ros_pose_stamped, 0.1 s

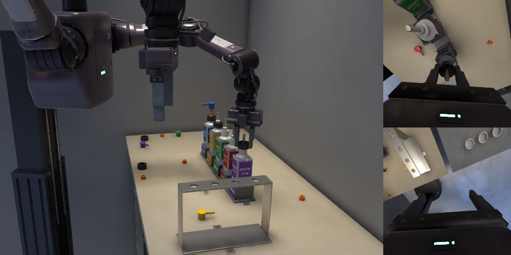R 376 -401 450, 0 0 -100, 0 -100 0, 110. L 572 98 201, 0 0 -100, 95 -30 0, 37. Base. Camera 489 -1134 634, -7 95 -29, 100 8 1
right_pose: {position: {x: 0.3755, y: -0.4011, z: 0.4498}, orientation: {x: -1.000, y: 0.000, z: 0.001, w: 0.001}}
right_gripper: {position: 0.1100}
left_pose: {position: {x: 0.5724, y: 0.0976, z: 0.2006}, orientation: {x: 0.807, y: 0.591, z: -0.002, w: 0.000}}
left_gripper: {position: 0.0371}
base: {forward: 0.0000, left: 0.0000, turn_left: 0.000}

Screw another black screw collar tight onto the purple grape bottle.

right_pose: {position: {x: 0.3756, y: -0.4014, z: 0.4495}, orientation: {x: -1.000, y: 0.000, z: 0.001, w: 0.001}}
left_pose: {position: {x: 0.5718, y: 0.0980, z: 0.1980}, orientation: {x: 0.646, y: 0.763, z: -0.001, w: 0.000}}
left_gripper: {position: 0.0273}
base: {forward: -0.0001, left: 0.0001, turn_left: 0.000}
